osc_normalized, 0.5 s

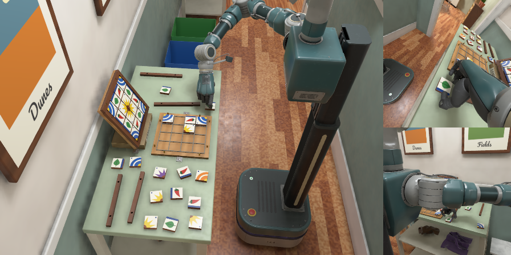R 380 -66 29, -14 1 -99, 0 100 1, 31, tips 15 15 108, 16 79 108, 7 44 74, -10 40 66, -21 39 60. Base. Camera 349 1054 1105, 7 -66 -74, -99 -10 0

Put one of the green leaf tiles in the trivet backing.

[0.001, -0.006, -0.052, -0.006, 0.000, -0.015, 0.36, 0.000, 0.000, 0.000, 0.000, 0.000, 0.000, 0.000, 0.000, 0.000, 0.000, 0.000, 0.000, 0.000, 0.000, 0.000, 0.000, 0.000, 0.000]
